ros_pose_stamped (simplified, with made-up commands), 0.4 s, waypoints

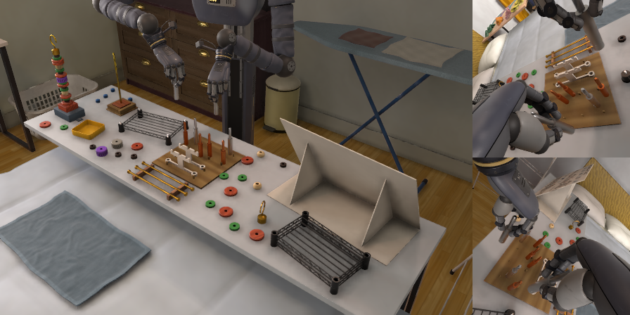R 521 -36 264, 0 0 -100, 37 93 0, 9, tips 16 35 124, 23 58 125, 6 60 125, -10 43 56, -22 41 51. L 454 91 188, 0 1 -100, -100 -3 0, 10, tips 15 -34 124, 24 -58 125, 7 -60 125, -11 -43 56, -22 -42 51. Base. Camera 1906 650 982, -78 -26 -57, -31 95 0
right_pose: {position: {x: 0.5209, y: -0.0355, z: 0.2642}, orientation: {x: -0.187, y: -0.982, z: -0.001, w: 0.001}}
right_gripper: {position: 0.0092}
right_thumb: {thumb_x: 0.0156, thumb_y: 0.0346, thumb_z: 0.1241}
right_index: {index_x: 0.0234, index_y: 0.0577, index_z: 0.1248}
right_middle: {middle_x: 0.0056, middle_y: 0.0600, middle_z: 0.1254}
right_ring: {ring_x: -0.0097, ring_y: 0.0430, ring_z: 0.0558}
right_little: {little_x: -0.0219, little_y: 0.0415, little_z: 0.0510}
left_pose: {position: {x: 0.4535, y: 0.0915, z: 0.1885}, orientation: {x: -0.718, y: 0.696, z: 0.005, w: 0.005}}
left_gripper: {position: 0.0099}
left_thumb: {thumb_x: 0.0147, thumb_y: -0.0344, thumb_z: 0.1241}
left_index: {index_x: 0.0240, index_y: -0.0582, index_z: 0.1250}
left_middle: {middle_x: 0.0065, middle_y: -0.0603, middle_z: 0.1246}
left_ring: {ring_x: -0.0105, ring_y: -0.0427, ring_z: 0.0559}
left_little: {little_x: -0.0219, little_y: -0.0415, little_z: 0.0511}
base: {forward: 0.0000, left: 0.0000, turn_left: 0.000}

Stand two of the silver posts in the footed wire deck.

right_pose: {position: {x: 0.5207, y: -0.1041, z: 0.2746}, orientation: {x: 0.052, y: -0.999, z: -0.001, w: -0.001}}
right_gripper: {position: 0.0000}
right_thumb: {thumb_x: 0.0156, thumb_y: 0.0444, thumb_z: 0.1210}
right_index: {index_x: 0.0229, index_y: 0.0545, index_z: 0.1235}
right_middle: {middle_x: 0.0056, middle_y: 0.0540, middle_z: 0.1223}
right_ring: {ring_x: -0.0098, ring_y: 0.0433, ring_z: 0.0556}
right_little: {little_x: -0.0212, little_y: 0.0406, little_z: 0.0517}
left_pose: {position: {x: 0.4364, y: -0.0035, z: 0.1839}, orientation: {x: -0.797, y: 0.604, z: 0.003, w: 0.014}}
left_gripper: {position: 0.0000}
left_thumb: {thumb_x: 0.0147, thumb_y: -0.0428, thumb_z: 0.1221}
left_index: {index_x: 0.0230, index_y: -0.0552, index_z: 0.1240}
left_middle: {middle_x: 0.0055, middle_y: -0.0543, middle_z: 0.1216}
left_ring: {ring_x: -0.0107, ring_y: -0.0430, ring_z: 0.0555}
left_little: {little_x: -0.0214, little_y: -0.0413, little_z: 0.0514}
base: {forward: -0.0001, left: 0.0000, turn_left: 0.000}
